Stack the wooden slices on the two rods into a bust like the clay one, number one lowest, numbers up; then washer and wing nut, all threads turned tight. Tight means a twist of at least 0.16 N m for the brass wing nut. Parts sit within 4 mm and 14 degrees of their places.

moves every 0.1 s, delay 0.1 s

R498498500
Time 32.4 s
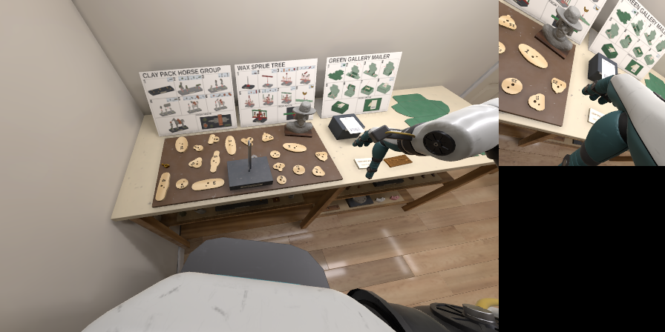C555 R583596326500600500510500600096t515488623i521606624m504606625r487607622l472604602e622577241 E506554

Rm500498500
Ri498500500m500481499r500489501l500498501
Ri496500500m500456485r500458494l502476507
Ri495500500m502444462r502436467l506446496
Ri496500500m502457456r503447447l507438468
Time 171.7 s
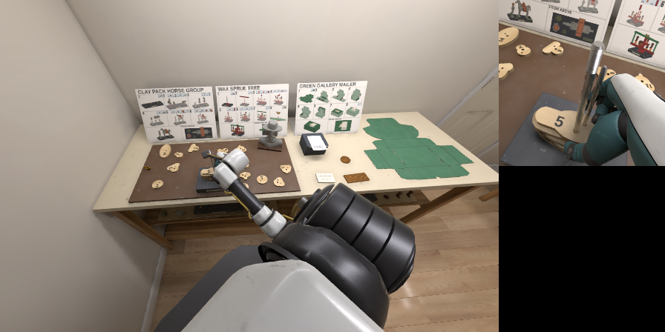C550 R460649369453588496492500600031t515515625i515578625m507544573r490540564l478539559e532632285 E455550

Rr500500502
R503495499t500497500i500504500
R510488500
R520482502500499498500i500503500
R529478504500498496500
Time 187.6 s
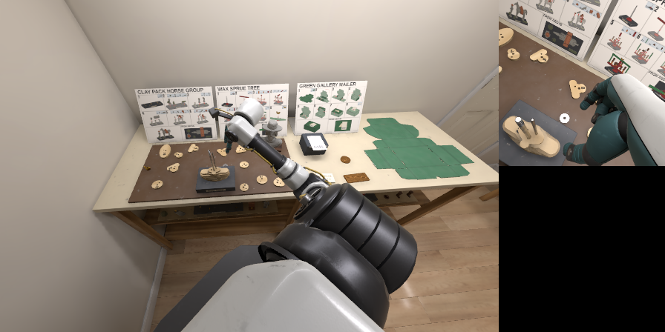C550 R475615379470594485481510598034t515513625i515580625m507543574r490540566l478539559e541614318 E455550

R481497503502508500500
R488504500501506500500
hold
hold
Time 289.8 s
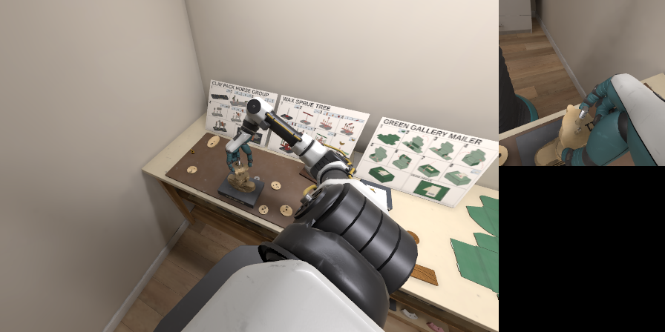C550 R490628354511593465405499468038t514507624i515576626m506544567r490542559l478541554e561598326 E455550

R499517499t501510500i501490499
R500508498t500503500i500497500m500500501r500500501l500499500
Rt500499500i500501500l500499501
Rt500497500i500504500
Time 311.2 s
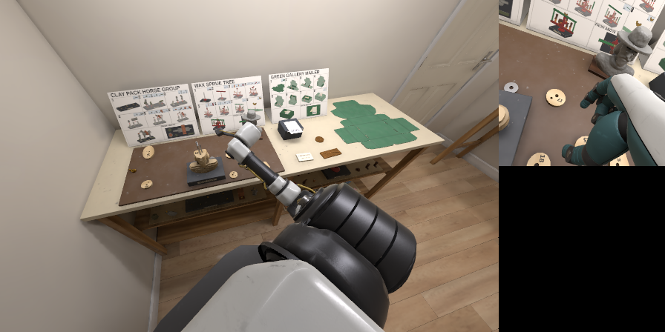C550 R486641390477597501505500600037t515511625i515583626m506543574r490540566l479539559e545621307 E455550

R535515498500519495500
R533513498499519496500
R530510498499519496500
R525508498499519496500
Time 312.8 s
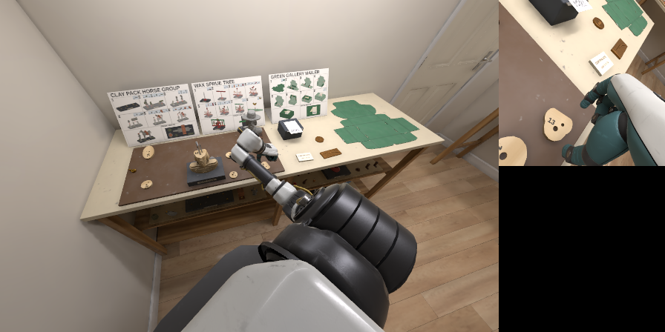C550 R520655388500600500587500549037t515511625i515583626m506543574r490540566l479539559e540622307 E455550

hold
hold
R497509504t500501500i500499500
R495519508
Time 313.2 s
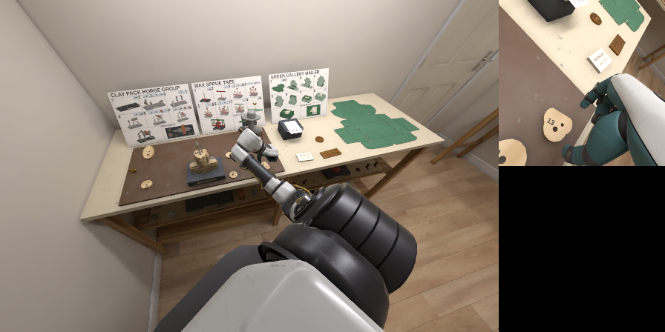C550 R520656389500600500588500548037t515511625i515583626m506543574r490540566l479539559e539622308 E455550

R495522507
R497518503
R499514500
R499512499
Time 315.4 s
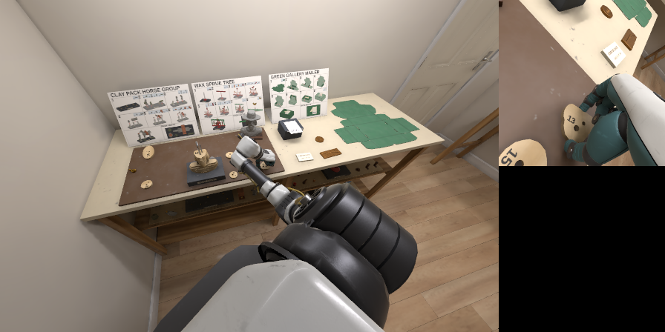C550 R519666390500600500587500548027t515517624i515575625m506543571r490540563l479539557e535623307 E455550

R478471502501491500500m500500497r500500497l500500498
R464471502500485500500m500500497r500500497l500500498
R457474503500482500500
R456478503500480500500m500500497r499501497l500501498
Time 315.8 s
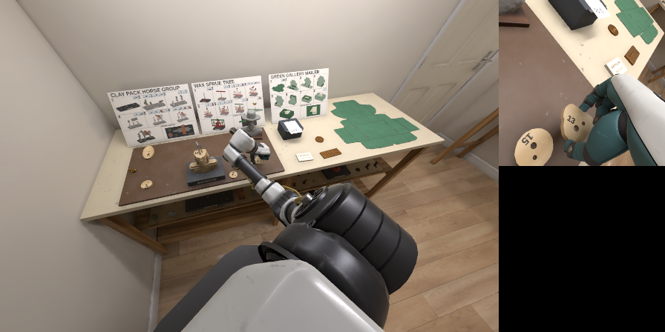C550 R509656391500600500579500561027t515517624i515575625m506543567r491540559l479540554e531623307 E455550

R457480503500480500500
R461479501500479500500
R465477500500479500500m500501498r500501499l500501499
R469474499500480500500
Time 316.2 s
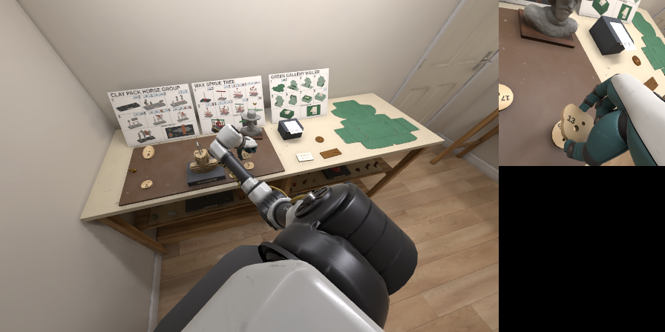C550 R492647393500600500556500583027t515517624i515575625m506544564r490541557l478541552e519622307 E455550

R471470499500480500500
R472467500500479501500m500501499r500501499l500501499
R473464502500480501500
R470463504500480500500
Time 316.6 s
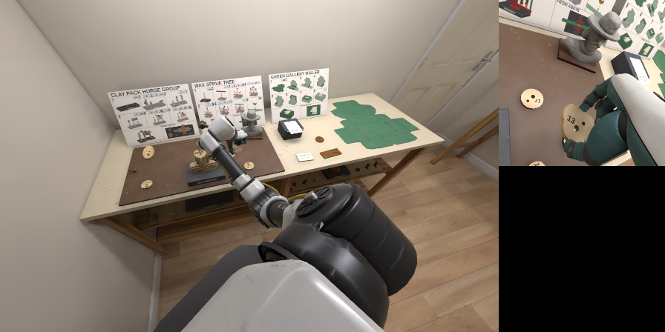C550 R480634394500600500531500595028t515517624i515575625m506545563r490542556l478542551e513620309 E455550

R467462505500480500500
R462463504500479500500
R458463501500479501500
R456466495500480501500
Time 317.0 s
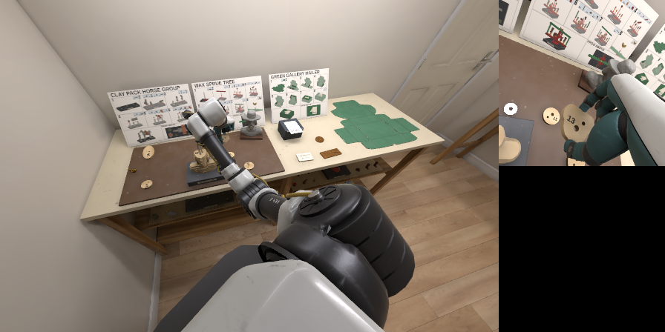C550 R465620395500600500502500600028t515517624i515575625m506545563r490542556l478542551e502613313 E455550

R454468490500480501500
R457473486501482500500
R465479486501486500500
R478487489500491500500
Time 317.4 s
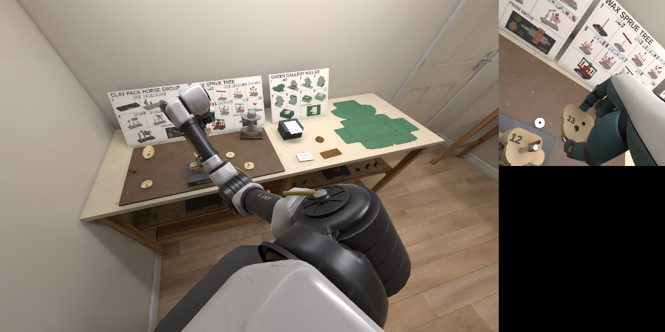C550 R450610392500600500480500598028t515517624i515575625m506545563r490542556l478542551e492608313 E455550

R490493494
R498497498
hold
hold
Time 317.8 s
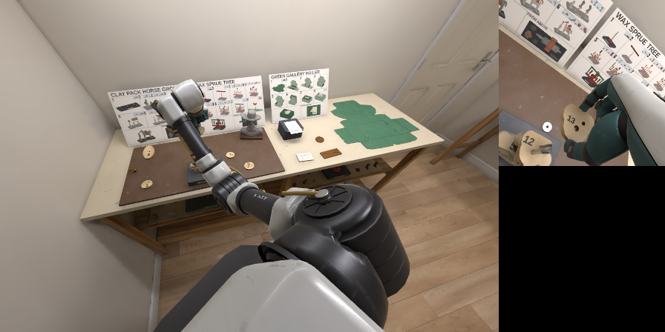C550 R446608390500600500474500597028t515517624i515575625m506545563r490542556l478542551e488606313 E455550

hold
hold
R498499488
R497500478500499500500
R496503474
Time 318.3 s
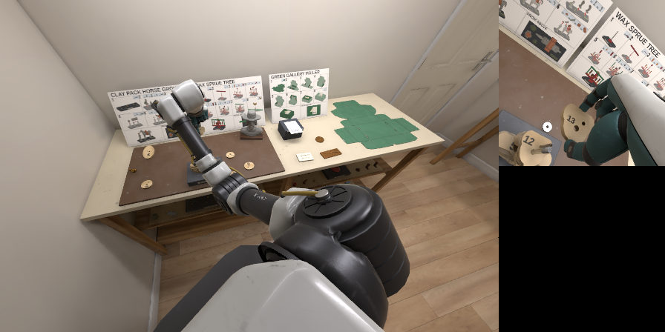C550 R446609388500600500474500597028t515517624i515575625m506545563r490542556l478542551e487608310 E455550

R496505477500499500500
R498506486
R499504494
R500503499
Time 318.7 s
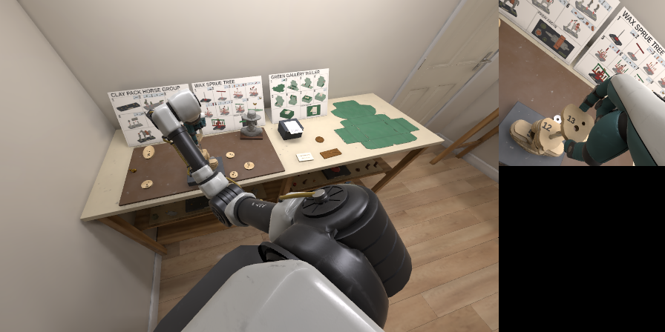C550 R445611381500600500473500596028t515517624i515575625m506545563r490542556l478542551e486611305 E455550

R500502499
R500502499
R500501498
hold
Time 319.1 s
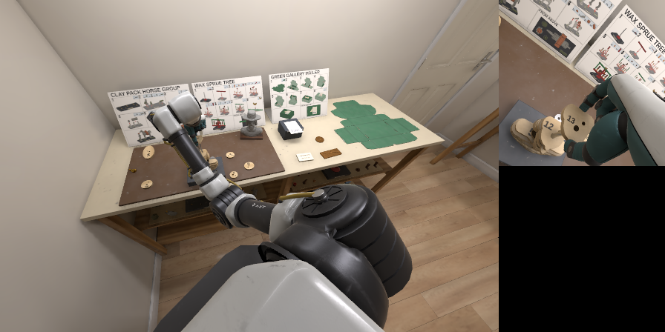C550 R445613381500600500473500596028t515517624i515575625m506545563r490542556l478542551e487611304 E455550

R500499498
hold
hold
hold
R501504499499500504500t500511498i501490498r500501500
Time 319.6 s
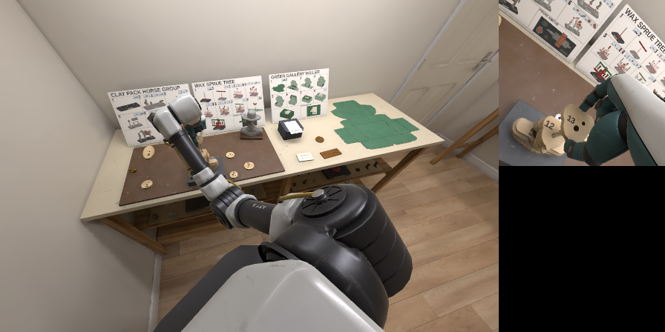C550 R445613381500600500473500596028t515517624i515575625m506545563r490542556l478542551e487612304 E455550

R502509499498500508500t500509499i501491499
R503509499497500513500t501507499i501493499
R503503499496500517500m500500501l501499501
R504500500495500519500t501506499i501494499m500499502r500500501
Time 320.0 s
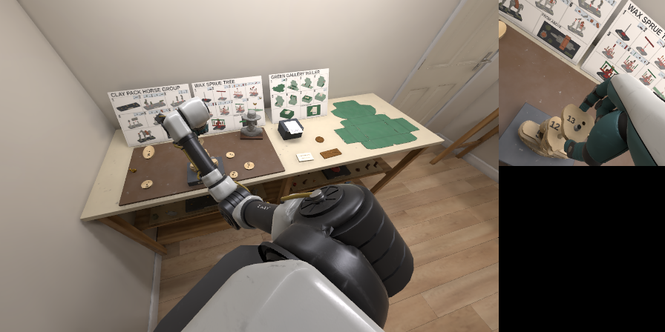C550 R445617381484599496473500596029t515517624i515575625m506545563r490543556l478542551e495616306 E455550

R504499500495500519500t500505499r500499502l501499502
R503499499495500519500i500495500m500499502
R502499499496500516500m500500502r500499502l500500502
R500498498499500504500m500500502
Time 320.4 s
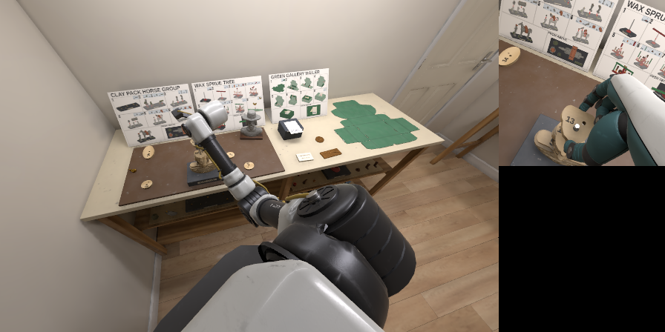C550 R445617381460591489474500596028t515516624i515576626m506544565r490542558l479541553e509619309 E455550

R498498498503500491500
R496499497503500489500i501495499m500500501r500500501l500499501
R498502498
R500504498500500500500t501504500m500500501
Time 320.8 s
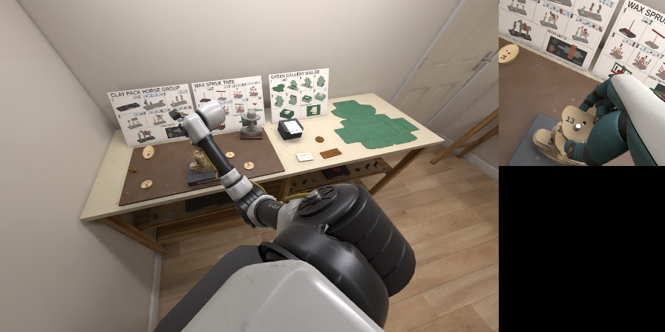C550 R445617381469595492474500596028t514517624i515576625m506544567r490542560l478540554e504618308 E455550

R501505499499500502500
R501505499499500503500
R501504499500500503500t501505500
R500502498500500502500
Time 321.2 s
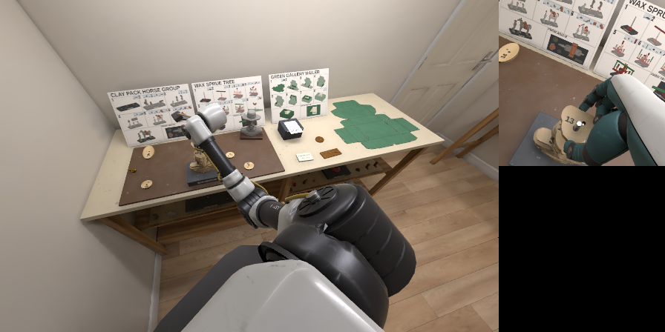C550 R445620381466594491473500596029t515516624i515575625m506544568r490542560l478540554e506620307 E455550

hold
hold
hold
R500507498t501509499i501492499
R500515498t501512498i501489498m500500498r499500499l501501499
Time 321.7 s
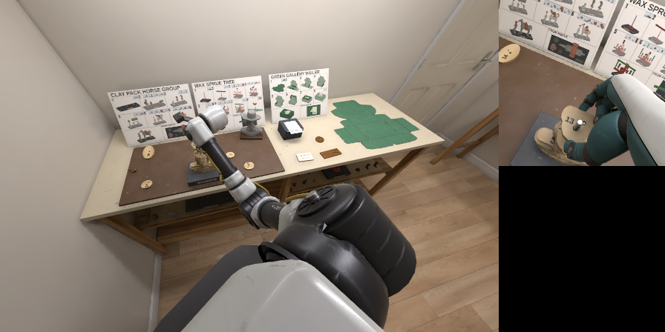C550 R445621381465593491473500596028t515516624i515575625m506544568r490542560l478540554e507620307 E455550

R500521498t501513498m500500497r499501498l501501498
R500521499i501488498r500501497
R500517499m500500497l500501498
R500511498t501509499i501491499m500501499
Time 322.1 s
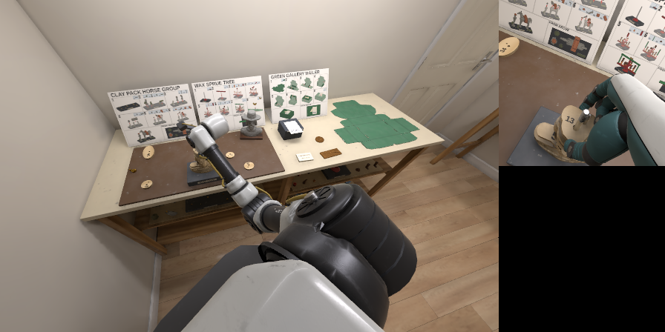C550 R445630381465593490473500596027t515517624i515575625m506544564r490543557l479541552e509622304 E455550

R500504498t500503500i500497500m500500501r500500501l500500501
Rt500499500i500501500
Rt500497500i500503500
Rt500496500i500504500
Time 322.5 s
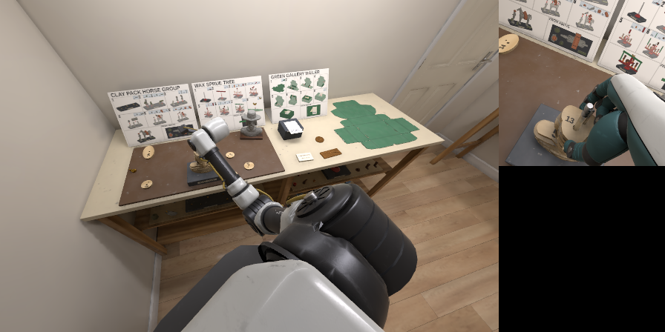C550 R445631381465593491473500596030t515516624i515577625m506544565r490542558l478541553e510623303 E455550

hold
Ri500503500m500500502r500499502l500499501
Rm500499505l501498503
Rm500500506r500497504l500499502
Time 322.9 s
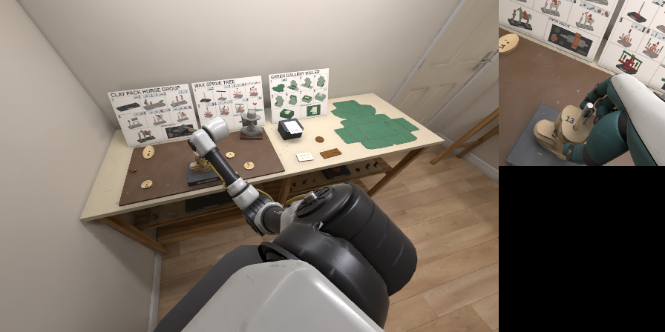C550 R445631381465593491473500596035t515513624i515581625m506544567r490542560l478540554e510623303 E455550

Rm500500506r500498504l500500502
Rm500500504l500500502
Rr500500502
Rr500500502l500500502
Rm500500501l500500502
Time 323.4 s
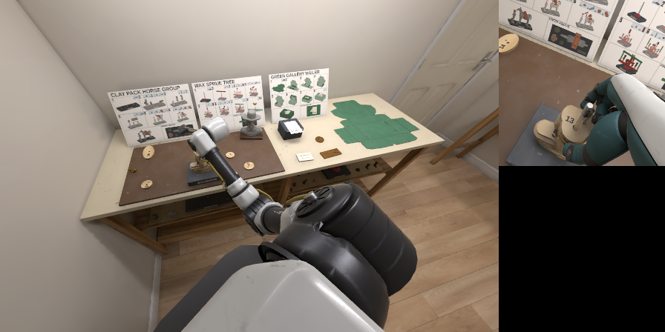C550 R445631381465593491473500596035t515512624i515581625m506543573r490540564l478540557e510623303 E455550

R503495500t500492500i501508500r500500502
R508488501r500501501
R517481505500498500500i500506500
R525477510500494499500i500502500l501499501
R530476515501490498500
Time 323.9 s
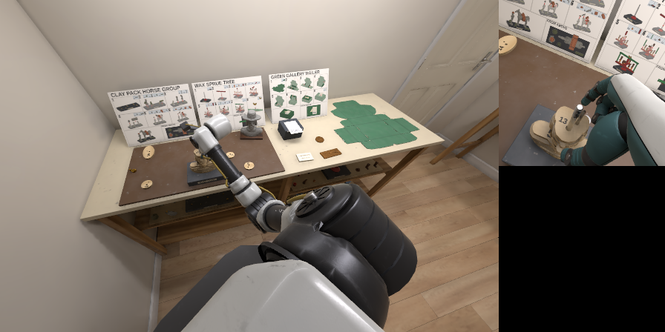C550 R450626383465593490472500596046t515505625i515588625m506543574r490540566l478540559e516621309 E455550

R528475518501485498500
R524477519501483498500
R520479520501482498500
R516482519501482497500
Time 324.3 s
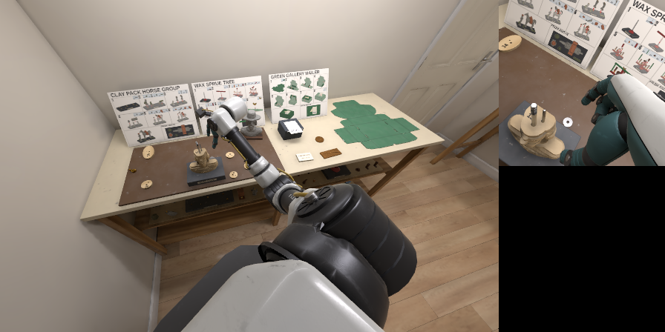C550 R460618390471594485453500588047t515504624i515589625m506543574r490540566l479539560e530612322 E455550

R514484520502482497500
R511488521502482497500
R509493522503482498500
R505499520503484498500
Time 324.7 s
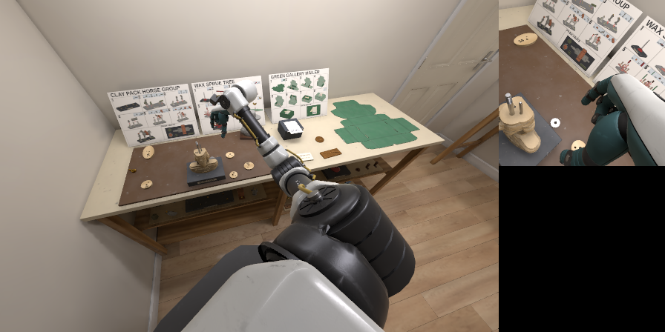C550 R466613399479596481432500573047t515504624i515589625m506543574r490540566l479539560e530602331 E455550

R503506516503488498500
R500507509502493498500
hold
R500499499
